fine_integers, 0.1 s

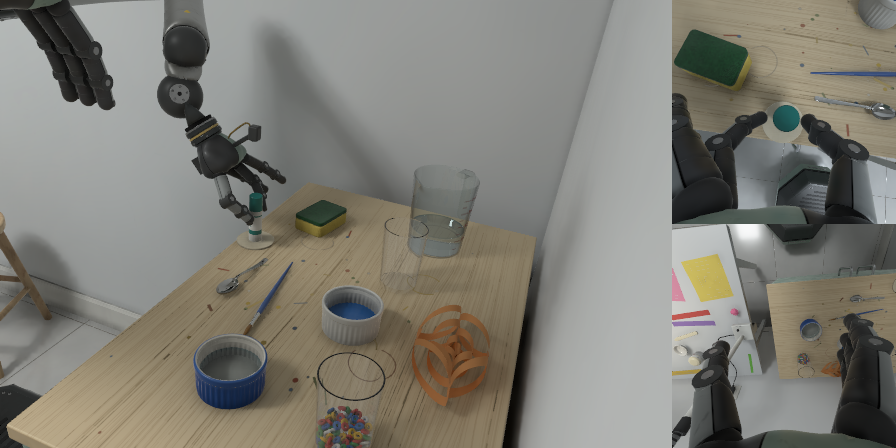R 546 -123 357, 0 0 -100, 0 100 0, 126, tips 0 -75 145, 23 74 147, 0 74 147, -23 74 147. L 535 318 66, 60 6 -80, 8 -100 -1, 39, tips 0 29 145, 23 -102 130, 0 -27 147, -23 -101 130. Camera 979 -476 514, -30 84 -46, 92 37 8
54619,-12280,35679,-16,-31395,33,12610,0,-7529,14510,2303,7361,14675,0,7361,14675,-2303,7361,14675,53528,31772,6556,-29446,-1197,-9825,3875,0,2923,14511,2303,-10150,12983,0,-2721,14689,-2303,-10114,12984

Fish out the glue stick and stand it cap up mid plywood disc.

54626,-12295,35672,-11,-31410,19,12610,0,-7528,14510,2303,7360,14675,0,7360,14675,-2303,7360,14675,53222,31823,7234,-29448,-1196,-9827,4379,0,3223,14511,2303,-10224,12905,0,-3021,14689,-2303,-10200,12889
